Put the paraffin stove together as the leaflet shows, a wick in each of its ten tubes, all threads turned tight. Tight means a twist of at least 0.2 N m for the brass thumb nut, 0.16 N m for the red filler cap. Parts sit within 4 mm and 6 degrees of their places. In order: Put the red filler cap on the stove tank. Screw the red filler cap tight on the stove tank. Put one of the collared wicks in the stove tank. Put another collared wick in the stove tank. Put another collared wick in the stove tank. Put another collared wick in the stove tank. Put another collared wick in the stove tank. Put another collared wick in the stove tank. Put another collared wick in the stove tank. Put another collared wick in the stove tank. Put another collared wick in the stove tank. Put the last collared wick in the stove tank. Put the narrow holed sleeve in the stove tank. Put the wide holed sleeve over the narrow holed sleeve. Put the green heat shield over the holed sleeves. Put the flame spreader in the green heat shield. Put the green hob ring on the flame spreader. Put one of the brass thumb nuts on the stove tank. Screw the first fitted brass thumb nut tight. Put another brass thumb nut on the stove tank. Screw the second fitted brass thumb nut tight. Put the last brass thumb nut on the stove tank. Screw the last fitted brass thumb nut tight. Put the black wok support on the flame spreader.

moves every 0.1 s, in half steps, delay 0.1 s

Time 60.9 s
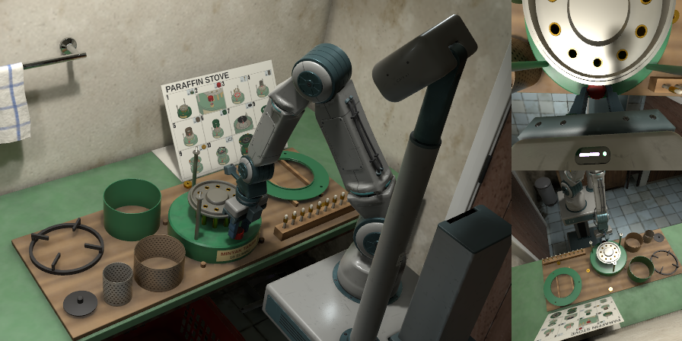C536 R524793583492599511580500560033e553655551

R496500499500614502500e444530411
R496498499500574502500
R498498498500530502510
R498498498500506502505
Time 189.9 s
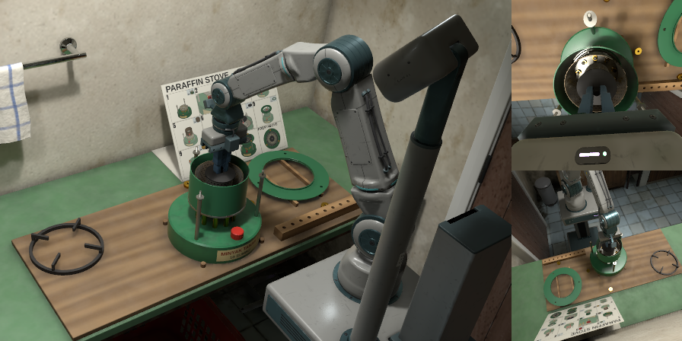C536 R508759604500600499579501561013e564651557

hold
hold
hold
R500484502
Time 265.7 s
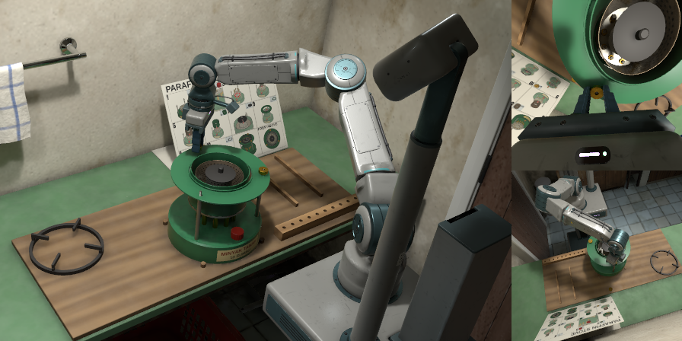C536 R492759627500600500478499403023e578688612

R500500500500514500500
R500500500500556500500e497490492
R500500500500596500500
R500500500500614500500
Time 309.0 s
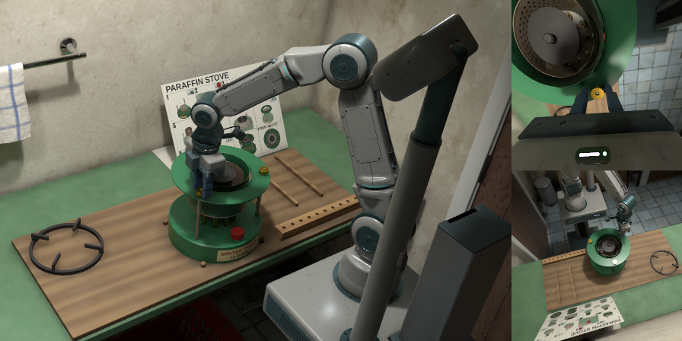C536 R498759578500600499564500423032e567650557

R500500500500384502500
R502500500500384500500
R500500500500384500500
R500500500500384500500
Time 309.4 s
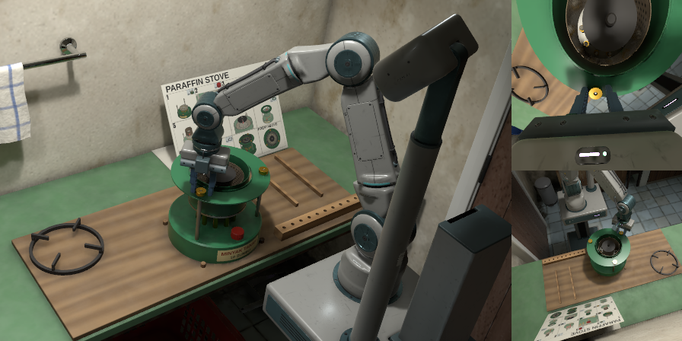C536 R498759578500600499600500497032e569650562

R500500500500384500500e511508533
R500500500500384500500
R500500500500384500500
R500500500500384500500
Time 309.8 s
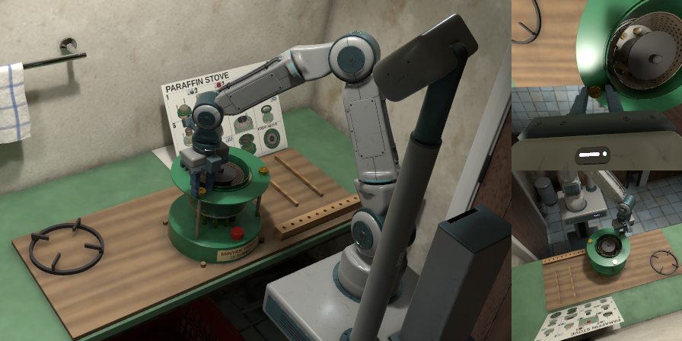C536 R498759579500600499569501572032e571652568

R500500500500384502500e514514536
R500500500500384502500
R502502500502384500500
R500500498502384500500e511520545
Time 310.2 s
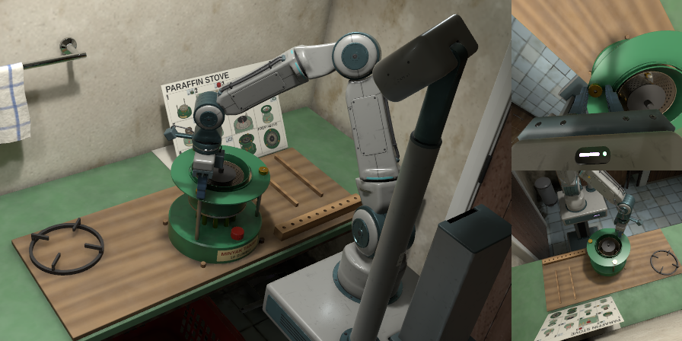C536 R498759579499600499493501600032e574655575

R500500498500384500500
R500500502500386500500
R500500502500386500500
R500500498500384500500e512536553
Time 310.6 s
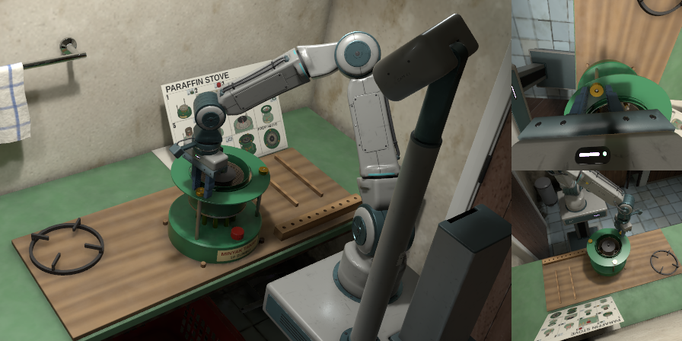C536 R498759578500600500421500562032e576659584

R500502500500384500500
R500502500500384502500
R500500498500384502500
R502500498500384500500e505546550
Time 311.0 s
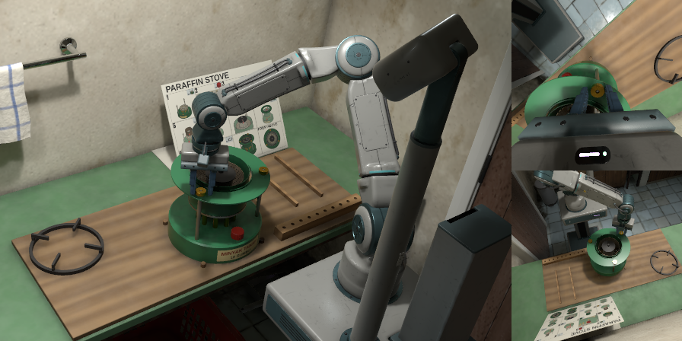C536 R498759578499600499402499482032e578667595

R500500500500384500500
R498500502500384500500
R500500500500386502500e502550540
R502500498500386502500
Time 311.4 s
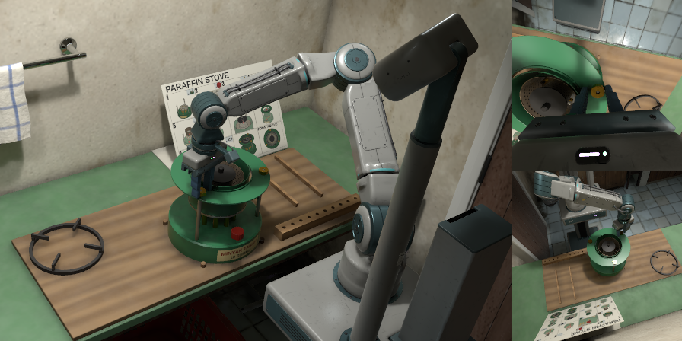C536 R498758579500600499447499415032e579676604

R502502500500384500500
R500502500502390500500e494548529
R498500500502430500500
R500500500500474500500
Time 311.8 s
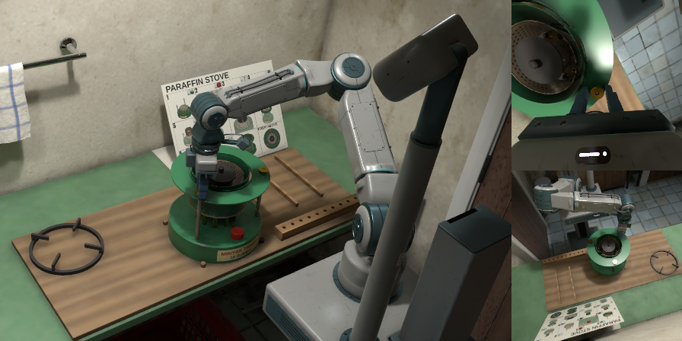C536 R498759578500600500523500403032e579686612

hold
hold
R500500500500500500487
hold
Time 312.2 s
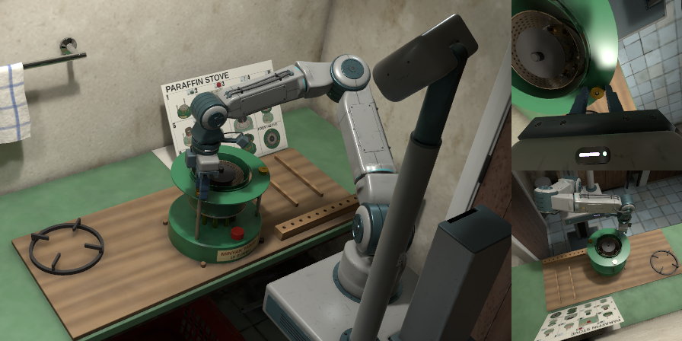C536 R498759579500600499527500404030e579688613

hold
hold
R500500500500508500496
R500500500500546500500
R500500500500586500500
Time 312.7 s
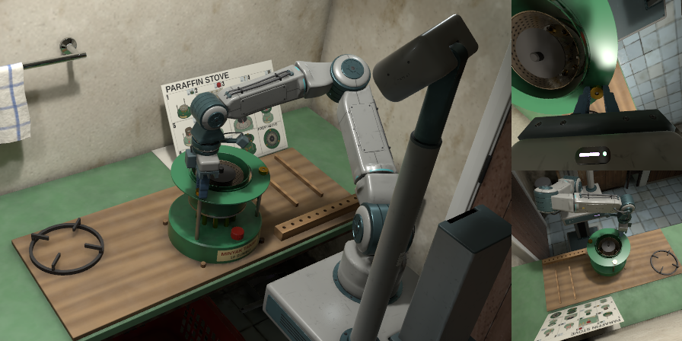C536 R498759578500600499525499403023e579688612

R500500502500606500500e502458471
R500500502500610500500
R500500502500612500500
R501500504500612498500
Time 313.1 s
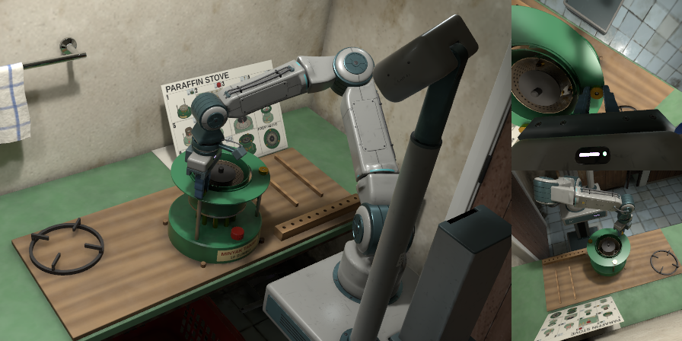C536 R498759578499600499458499409023e580680607

R501500504500612498500e496456462
R501500504500612498500
R501498506500612498500
R503498506502612498500
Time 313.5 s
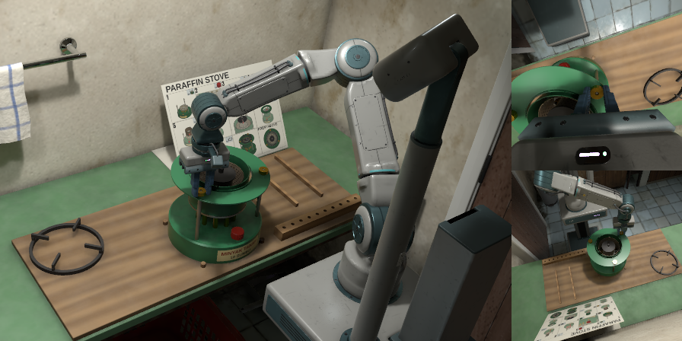C536 R498759578499600499406499467023e579670599

R503498506502612498500e495462450
R503498506502612498500
R505498505502612498500
R505498505502612498500
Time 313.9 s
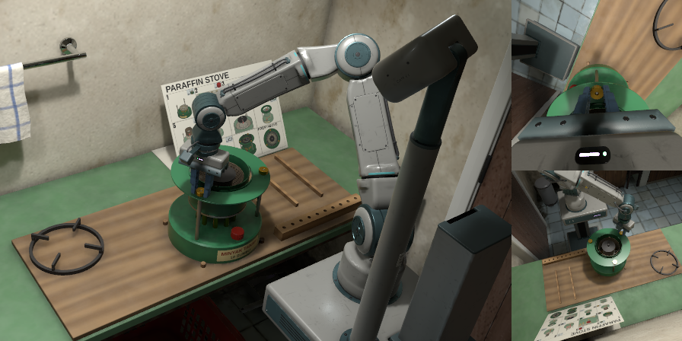C536 R498759578499600499411500545023e577662589

R505498505500612498500e490472457
R507498505500612498500
R507498505500612498500
R507498505500610498500
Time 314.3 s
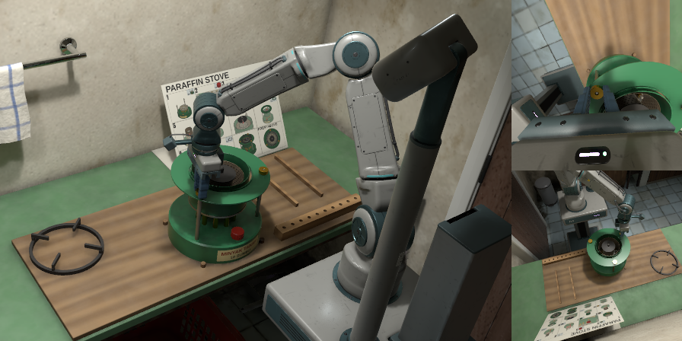C536 R497759578499600499471500596023e575656579

R507498505500610498500
R507498503499612496500e491490467
R507498503499612496500
R507498503500612498500
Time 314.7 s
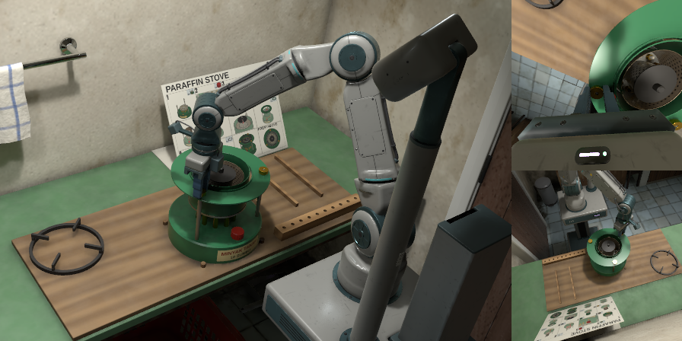C536 R497759578499600500548501588023e572653571

R507498503500612498500
R507498503500612498500
R506498501500612498500
R504498501500612500500e493494479
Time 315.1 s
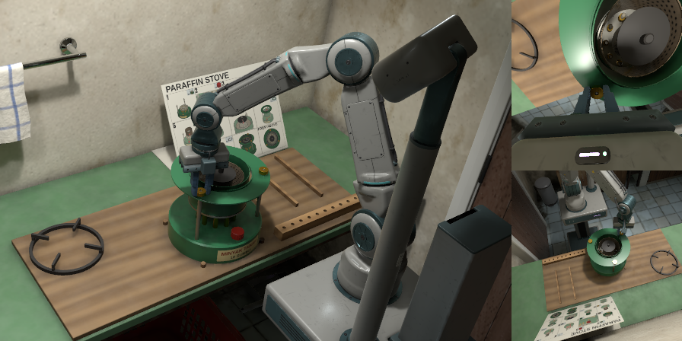C536 R498759578499600499597501526023e570651564

R504498501500612500500
R504498501500612500500
R504498501500610498500
R503498504498610498500
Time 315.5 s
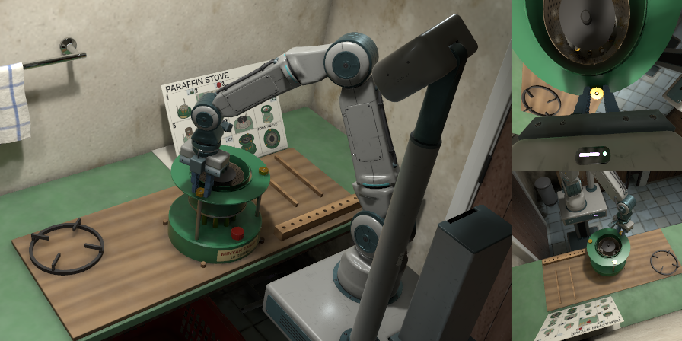C536 R498759578499600500586501448023e568650560

R503498504500612500500
R503498504500610500500
R503498504500598500500
R501498504500582500500
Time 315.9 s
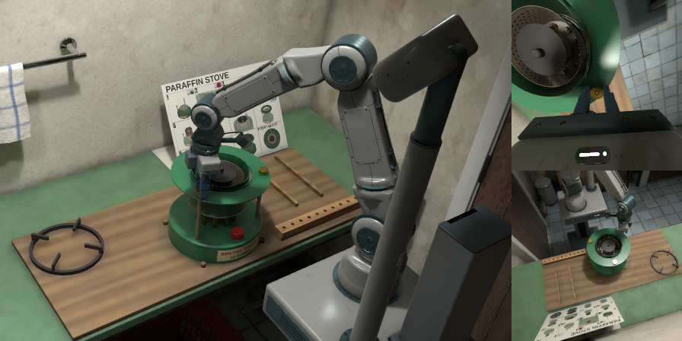C536 R498759578499600499523499403023e566649555

R501498504500562500500
R501498506500546498500e489498477
R501498506500528500505
R499498506502512500500
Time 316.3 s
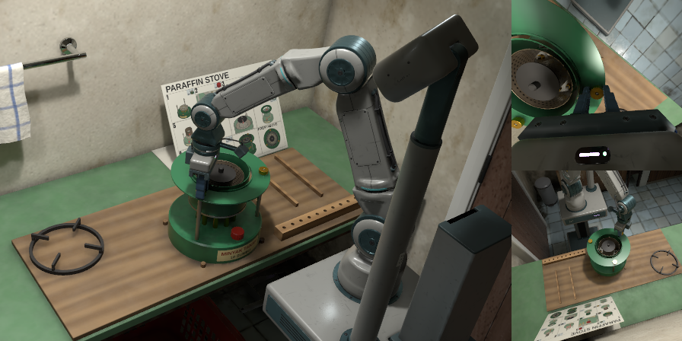C536 R498759578500600499477499403024e565649552

R501498506502504500500
hold
hold
hold
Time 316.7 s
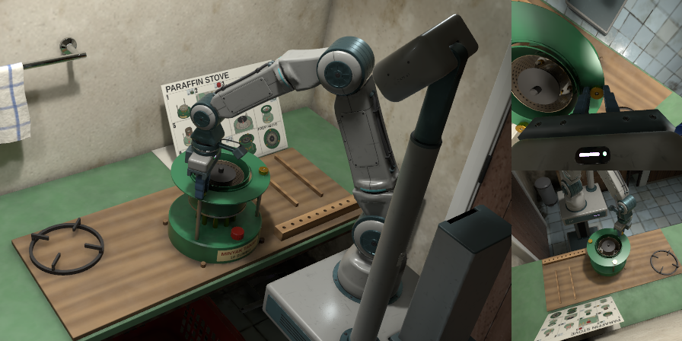C536 R498759578500600499472499404024e564649551

R501498506502500500510
R501498506502500500508
hold
R500500500500500500500
R500490500500498500500
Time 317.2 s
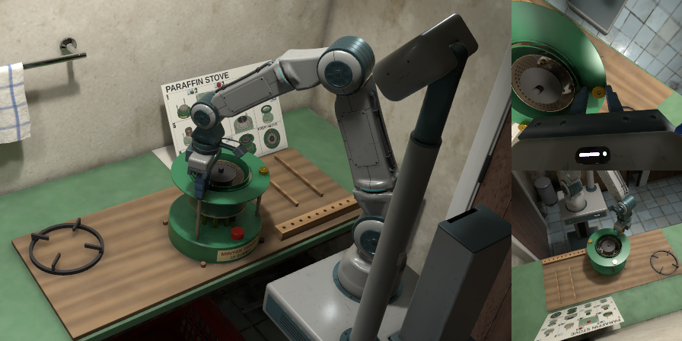C536 R498759579500600499471499404032e564649551

R496468501500492500500
R480456499500480500500
R446470494500460500500
R414496491500444500532
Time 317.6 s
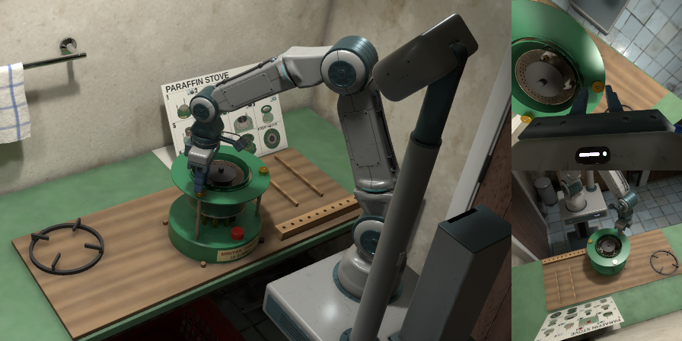C536 R497753578500600499478499402032e566648550

R399524489500438500500
R401542489500438500500
R407552490500438500500
R409558489500438502500
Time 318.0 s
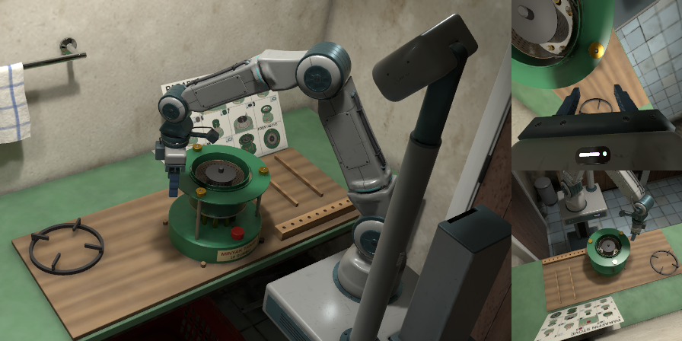C536 R478756576500600499520499402064e552656555

R409562489500438502500
R412564491500438502500
R414568491500438502500
R416570490500438502500
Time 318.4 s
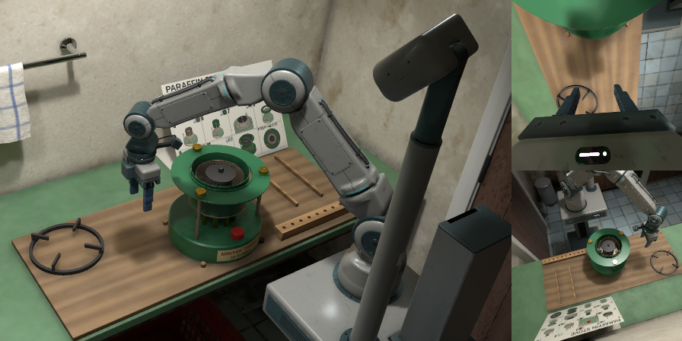C536 R459769574500600499560499420064e536671560

R418572490500438502500
R420574492500438502500
R426578491502438502500
R436578491502442502500
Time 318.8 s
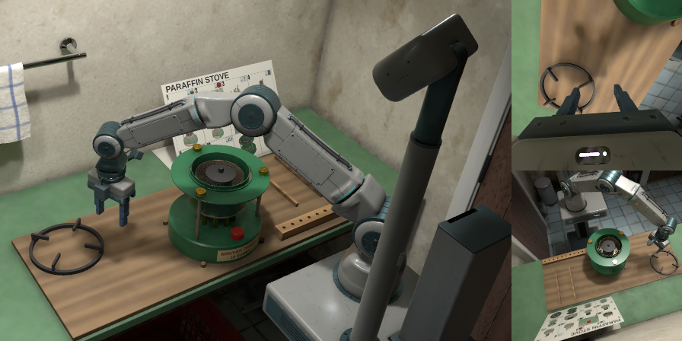C536 R442783572500600499589499454064e522690563

R457572494500456502500
R477558497500472500500
R494534501
R498516500
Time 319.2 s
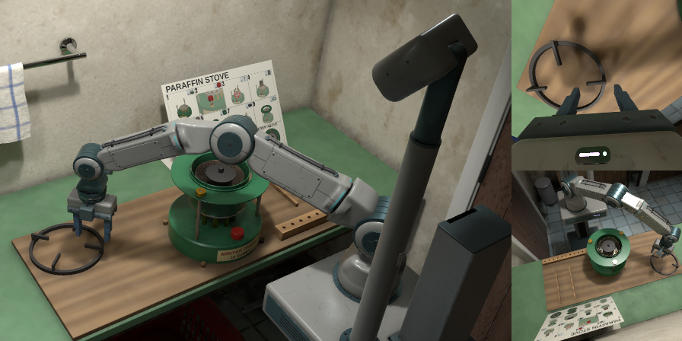C536 R432798571500600499599500485064e514708563

R500506502500500502500
hold
hold
hold
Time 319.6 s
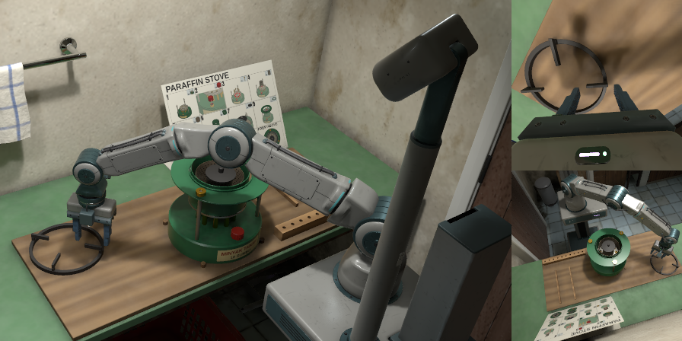C536 R432801571500600500599500487064e514710563

hold
R502512502
R505522503
R503532504
R500530500
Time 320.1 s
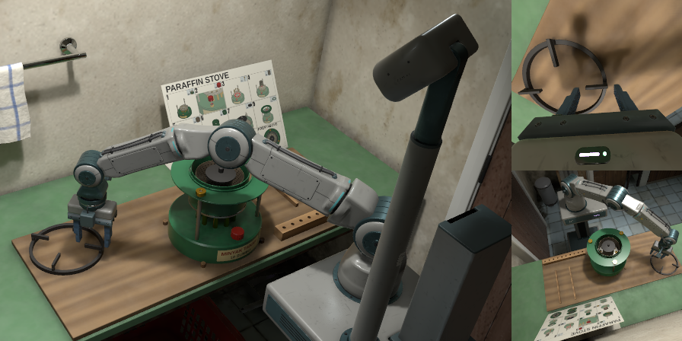C536 R432803571500600500599500486064e513710563

R500524498
R500514500
R502508500
R500504500
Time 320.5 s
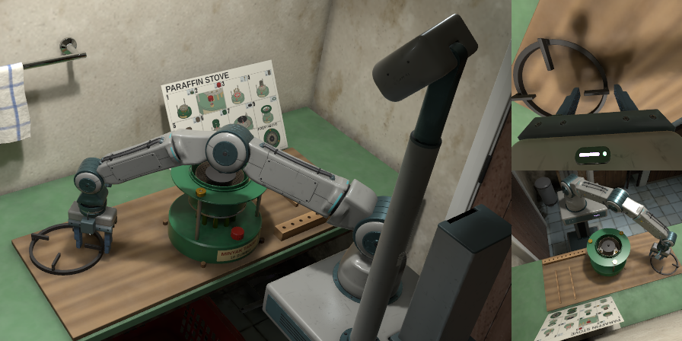C536 R432808571500600500599500486064e513713563

R500502500
hold
R502500500500500500466
hold
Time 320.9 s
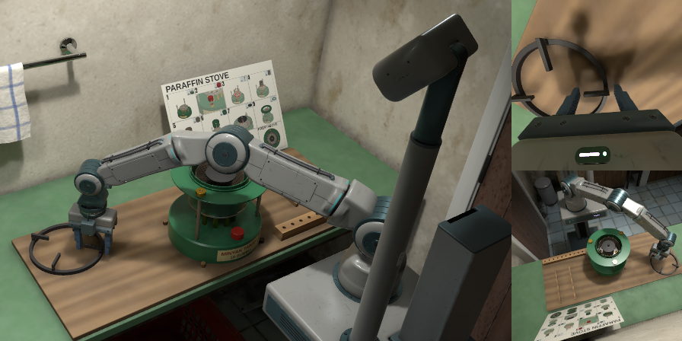C536 R432809571500600500599500486064e513714563

hold
hold
R500494500
R500472502
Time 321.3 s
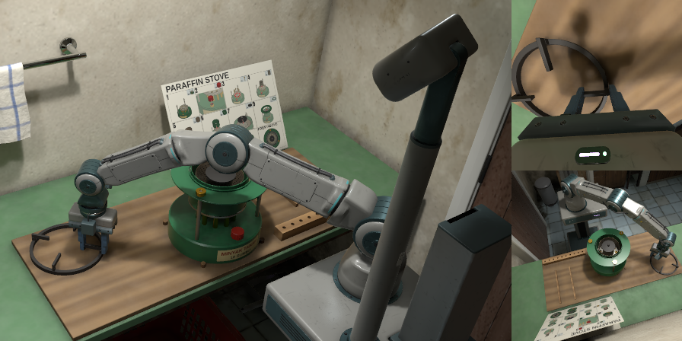C536 R432808571500600500599500486046e513714563

R502442502
R509410505
R519390507
R532384511e543410516
